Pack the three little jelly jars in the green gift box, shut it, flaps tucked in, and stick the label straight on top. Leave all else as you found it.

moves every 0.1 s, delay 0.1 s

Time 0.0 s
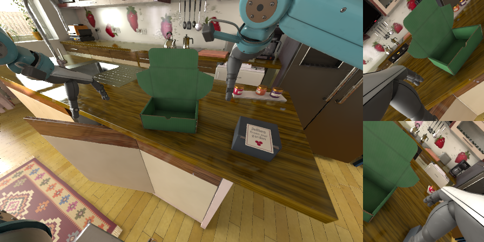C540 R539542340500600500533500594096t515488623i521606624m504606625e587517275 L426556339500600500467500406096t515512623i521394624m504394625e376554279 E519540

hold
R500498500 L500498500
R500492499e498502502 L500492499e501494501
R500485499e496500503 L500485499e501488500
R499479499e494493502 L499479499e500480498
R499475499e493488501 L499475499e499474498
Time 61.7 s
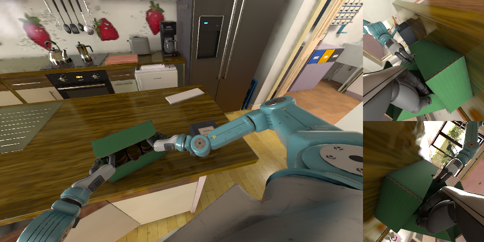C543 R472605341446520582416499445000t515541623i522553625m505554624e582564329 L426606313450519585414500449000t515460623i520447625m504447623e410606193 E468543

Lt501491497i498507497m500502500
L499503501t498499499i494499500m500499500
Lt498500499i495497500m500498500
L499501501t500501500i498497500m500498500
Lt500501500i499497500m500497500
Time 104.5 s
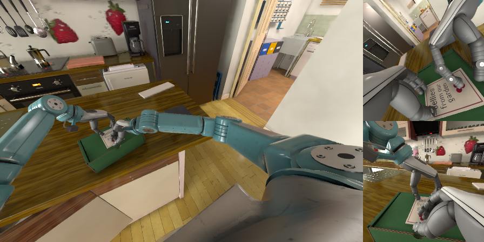C543 R429605334441574467446494584018t515530624i521562626m504563625e544581327 L413607352501600503449503414040t515481625i521426625m505426625e410563262 E468543

R531490529t500498500i500503500m500503500 L500503500
R535493535t500492500i500509500m500509500 L500497500t500499499
R534491536t500487500i500514500m500514500 L500491497
R531488533t500487500i500513500m500513500 L501491483t500500499
R528487530e523481505 L502496468t500501500
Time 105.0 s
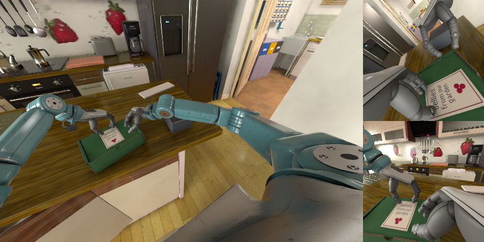C543 R446598350441574467446494584038t515521624i521574626m504574625e561572331 L413605350502600503449504414039t515479624i521426625m505426625e406565258 E468543

R520490521 L502504469
R509495510t500498500 L502512484
L502513497
R500501501
L500498500
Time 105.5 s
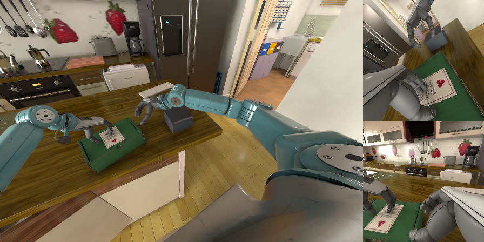C543 R453594358441574467446494584050t515515624i521579626m504579625e565569332 L414608341502600503449504414041t515482624i521426625m505426625e401572250 E468543

L500492499
L507489504
L518493510
L519502509e507497508
L510511504
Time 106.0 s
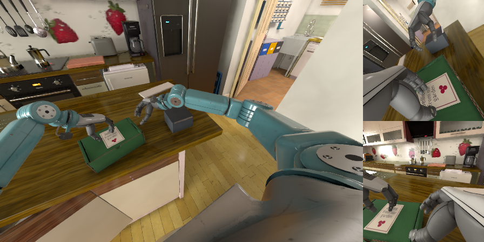C543 R453594358441574467446494584050t515514624i521579626m504579625e565569333 L419605343502600503449504414040t515481624i521426625m505426625e403570252 E468543

L501513500
hold
L500499500
L500492500
L507489492
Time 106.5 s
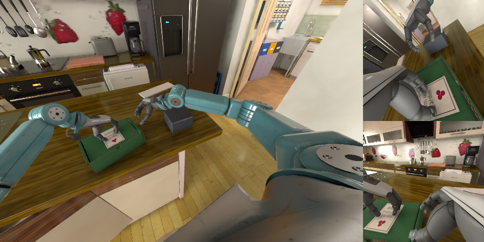C543 R453595358441574467446494584050t515514624i521579626m504579625e565569333 L420608344502600503449503414040t515480624i521426625m505426625e403571252 E468543

L518493479
L519503478
L510512489
L503513498
hold
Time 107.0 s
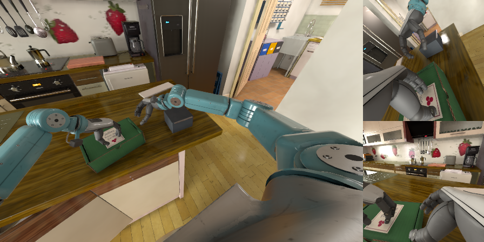C543 R453595358441574467446494584050t515514624i521579626m504579625e565569333 L426608337502600503450504414040t515480624i521426625m505426625e400576247 E468543

L500503500
hold
hold
L499500500t500500501
L496490497
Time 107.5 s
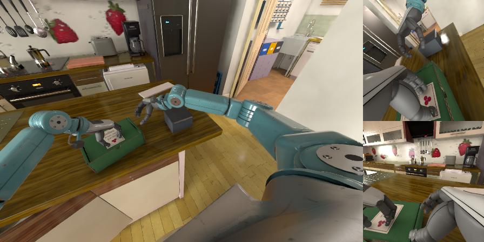C543 R453595358441574467446494584050t515514624i521579626m504579625e565569332 L426608337502600503449503414040t515480624i521426625m505426625e400575247 E468543

L491479492
L480479481
L470486470t500502500i500498500m500498500
L466489463t500505500i500495500m500495500
L468488462
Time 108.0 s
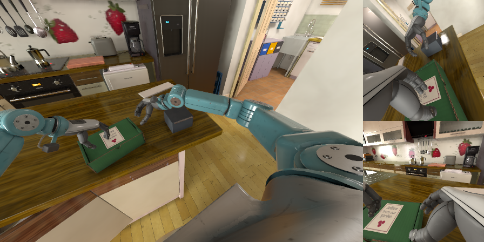C543 R453595358441574467446494584050t515514624i521579626m504579625e565569332 L414600325502600504450504414044t515483625i521423625m504423626e391574236 E468543

L470486462
L474487463
L484491477
L494497492
hold
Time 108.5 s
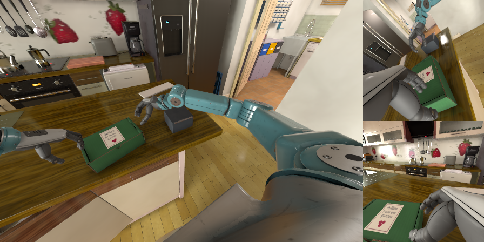C543 R453595358441574467446494584050t515514624i521579626m504579625e565569333 L404595310502600504449504414050t515485625i521421625m504421626e384572223 E468543

hold
hold
hold
hold
hold
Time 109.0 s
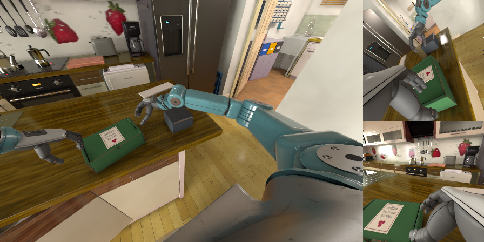C543 R453595358441574467446494584050t515514624i521579626m504579625e565569332 L404595311502600503449504414050t515485625i521421625m504421626e384572223 E468543

hold
hold
hold
hold
hold
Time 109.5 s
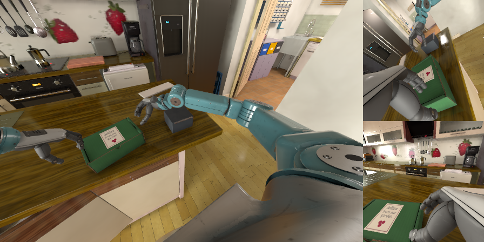C543 R453595358441574467446494584050t515514624i521579626m504579625e565569332 L404595311502600503449504414050t515485625i521421625m504421626e384572223 E468543

done
